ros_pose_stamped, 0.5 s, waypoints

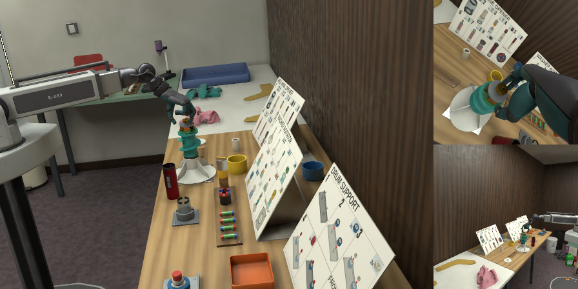R 510 447 1004, 0 0 -100, 93 38 0, 49, tips 15 16 122, 25 82 123, 7 78 123, -8 32 78, -18 32 70. Base. Camera 1253 -1065 1555, -35 86 -37, 94 33 -10
pose: {position: {x: 0.5099, y: 0.4466, z: 1.0039}, orientation: {x: -0.557, y: -0.831, z: -0.002, w: 0.001}}
gripper: {position: 0.0488}
thumb: {thumb_x: 0.0146, thumb_y: 0.0165, thumb_z: 0.1220}
index: {index_x: 0.0252, index_y: 0.0821, index_z: 0.1231}
middle: {middle_x: 0.0067, middle_y: 0.0784, middle_z: 0.1225}
ring: {ring_x: -0.0085, ring_y: 0.0317, ring_z: 0.0782}
little: {little_x: -0.0183, little_y: 0.0321, little_z: 0.0701}
base: {forward: 0.0000, left: 0.0000, turn_left: 0.000}

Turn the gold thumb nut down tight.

pose: {position: {x: 0.4952, y: 0.4235, z: 1.0036}, orientation: {x: -0.520, y: -0.854, z: -0.002, w: -0.001}}
gripper: {position: 0.0442}
thumb: {thumb_x: 0.0147, thumb_y: 0.0164, thumb_z: 0.1216}
index: {index_x: 0.0225, index_y: 0.0731, index_z: 0.1229}
middle: {middle_x: 0.0067, middle_y: 0.0780, middle_z: 0.1225}
ring: {ring_x: -0.0088, ring_y: 0.0315, ring_z: 0.0776}
little: {little_x: -0.0181, little_y: 0.0321, little_z: 0.0705}
